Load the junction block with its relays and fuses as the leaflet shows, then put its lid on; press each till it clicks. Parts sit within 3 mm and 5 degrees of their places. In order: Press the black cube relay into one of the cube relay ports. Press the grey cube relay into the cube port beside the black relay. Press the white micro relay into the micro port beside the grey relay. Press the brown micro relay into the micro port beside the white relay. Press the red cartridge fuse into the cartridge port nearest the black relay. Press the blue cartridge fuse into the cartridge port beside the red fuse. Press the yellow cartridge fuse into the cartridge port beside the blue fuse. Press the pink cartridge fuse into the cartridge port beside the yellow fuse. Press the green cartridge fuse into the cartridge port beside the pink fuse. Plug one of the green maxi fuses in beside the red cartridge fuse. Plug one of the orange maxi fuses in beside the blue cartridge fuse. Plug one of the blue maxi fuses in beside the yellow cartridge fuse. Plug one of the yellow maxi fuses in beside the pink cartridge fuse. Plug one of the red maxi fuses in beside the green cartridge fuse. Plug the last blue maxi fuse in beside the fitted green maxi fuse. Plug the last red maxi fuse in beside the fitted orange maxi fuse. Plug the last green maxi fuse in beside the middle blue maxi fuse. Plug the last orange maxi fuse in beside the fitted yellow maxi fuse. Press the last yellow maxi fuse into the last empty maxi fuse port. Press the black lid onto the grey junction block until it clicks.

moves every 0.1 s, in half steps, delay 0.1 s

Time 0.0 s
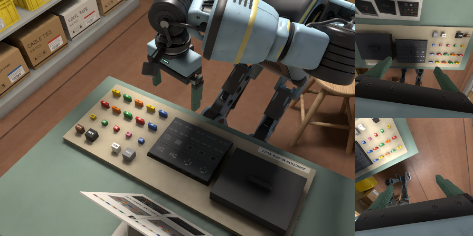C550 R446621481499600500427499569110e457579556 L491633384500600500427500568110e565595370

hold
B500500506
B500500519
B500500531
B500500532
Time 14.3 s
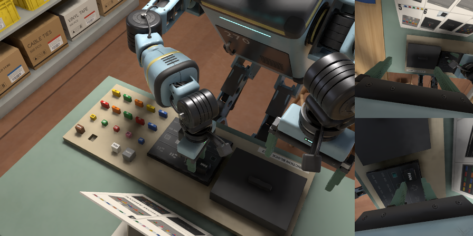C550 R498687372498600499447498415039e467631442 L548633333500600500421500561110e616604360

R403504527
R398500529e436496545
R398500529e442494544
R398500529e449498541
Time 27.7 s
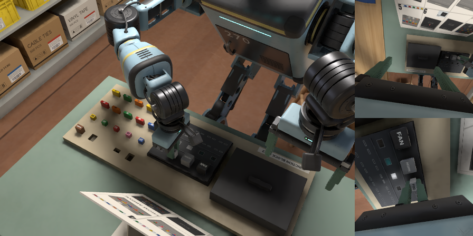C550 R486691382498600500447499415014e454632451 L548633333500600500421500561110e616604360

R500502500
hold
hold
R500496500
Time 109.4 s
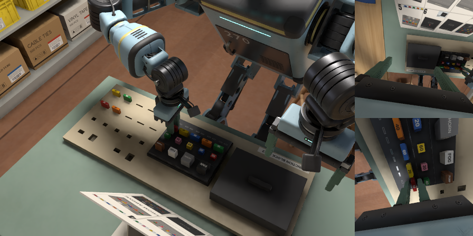C550 R486690405499600501447500415020e441626466 L548633333500600500421500561110e616604360

R496470509498500501500
R490488519
R481498537
R474500553
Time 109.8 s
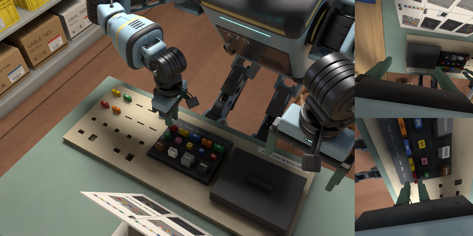C550 R484686409498600500447499415020e438624470 L548633333500600500421500561110e616604360

R472502558
R475506554
R481514542502500499500
R486520525e488502524
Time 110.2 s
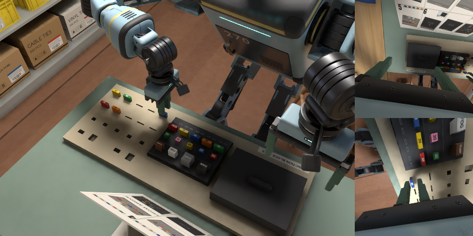C550 R479687421499600500447499415020e432625481 L548633333500600500421500561110e616604360

R494520510e496500509
R499514503e498508501
R501508502e501506497
hold
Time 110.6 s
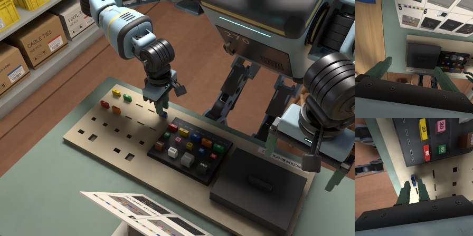C550 R478691422499600500447500415020e431626482 L548634333500600500421500561110e616604360

hold
R500502500
hold
hold
R500514500
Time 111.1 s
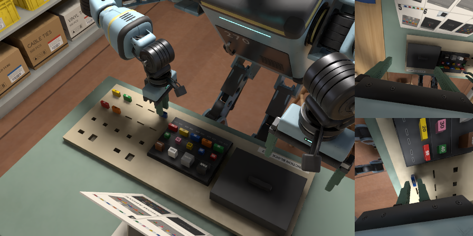C550 R478690422499600500447500415020e431626482 L548633333500600500421500561110e616604360

R500528500500498500494
R500526500
R500514500
hold
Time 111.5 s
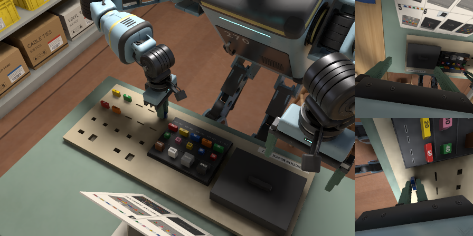C550 R478695422499600500448500415014e431628482 L548633333500600500421500561110e616604360

R500502500
R500502500500500500486
hold
hold
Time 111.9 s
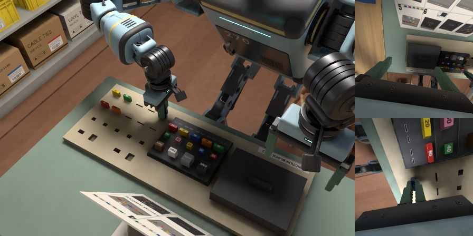C550 R478695422499600500448500415008e431629482 L548633333500600500421500561110e616604360

R500500500
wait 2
R500490500
R500478500
R500466500
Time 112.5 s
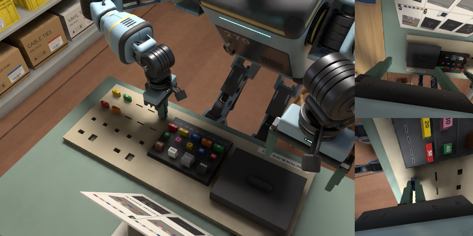C550 R478694422499600500448500415008e431628482 L548633333500600500421500561110e616604360

R502460499
R508462494
R518466488
R533466478e518474466
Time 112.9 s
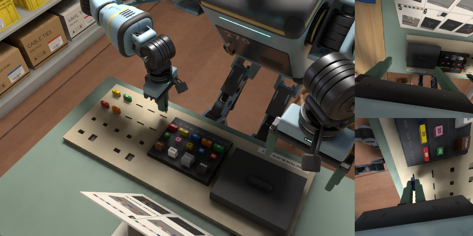C550 R479686421499600500448500415008e432625482 L548633333500600500421500561110e616604360

R551468464e530476450
R569478452e543484432
R581488443e555490421
R585494439e563496419
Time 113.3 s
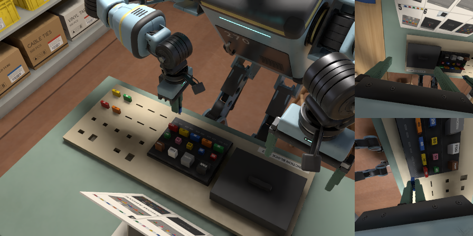C550 R492680413498600501448500415008e438620471 L548633333500600500421500561110e616604360

R587498438e568498423
R586504441497502499500e572504428
R583510442e574506434
R571518451
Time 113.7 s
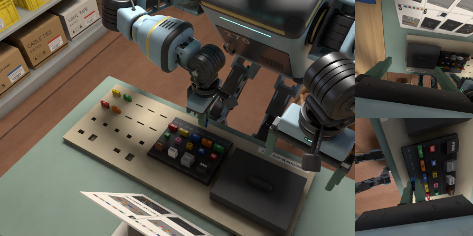C550 R513681398498600500447499415008e457620450 L548633333500600500421500561110e616604360

R556522461500500500500
R536524474
R521522484
R510518493
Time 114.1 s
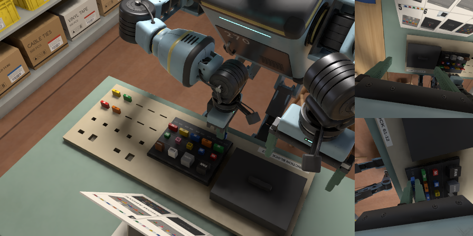C550 R521685392498600501447499415008e466623444 L548633333500600500421500561110e616604360

R504516498
hold
hold
hold
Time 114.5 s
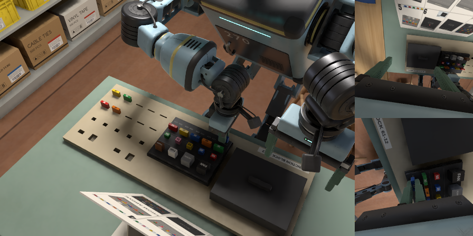C550 R522687391498600500447499415008e467625443 L548633333500600500421500561110e616604360

R500502500
R500506500
R500508500
R500510500
R500516500
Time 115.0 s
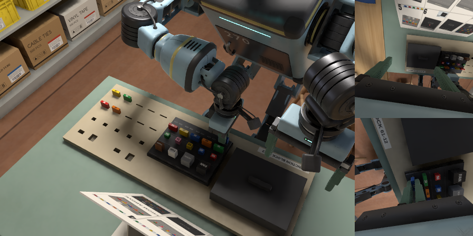C550 R522689391498600500447499415008e467626443 L548633333500600500421500561110e616604360

R500524500
R500526500
R498528501
R498522501
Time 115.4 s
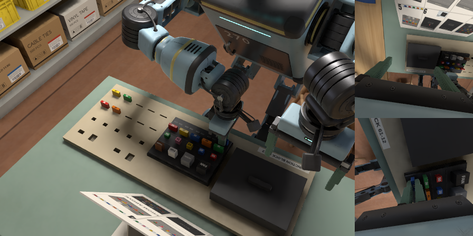C550 R522691391498600500447499415008e467627443 L548633333500600500421500561110e616604360

hold
hold
R498512501e502498499
R498504501500500500512
R498502501
